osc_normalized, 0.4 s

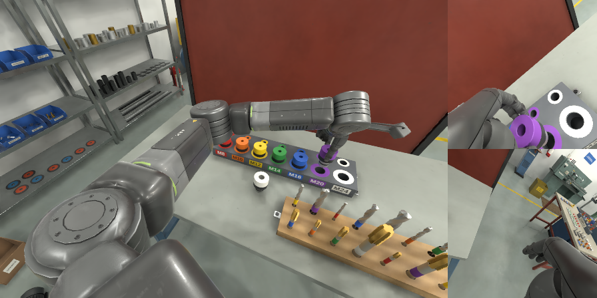R 328 -509 353, 0 0 -100, 100 0 0, 96, tips 15 -12 123, 21 106 124, 4 106 125, -13 107 122, -28 104 102. L 592 136 129, 0 1 -100, -95 -30 0, 40, tips 15 -18 124, 24 -73 125, 6 -74 126, -10 -42 56, -22 -42 51. Base. Head 46 41. Camera 72 57 537, 50 54 -68, 71 -70 -3

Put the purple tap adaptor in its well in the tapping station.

[-0.001, 0.003, 0.002, 0.000, 0.000, 0.000, -1.00, 0.000, 0.000, 0.000, 0.000, 0.000, 0.000, 0.000, 0.000, 0.000, 0.000, 0.000, 0.000, 0.000, 0.000, 0.000, 0.000, -0.003, -0.064, 0.003, 0.004, -0.001, 0.47, 0.000, 0.000, 0.000, 0.000, 0.000, 0.000, 0.000, 0.000, 0.000, 0.000, 0.000, 0.000, 0.000, 0.000, 0.000, 0.000, 0.000, 0.000, 0.000, 0.000]
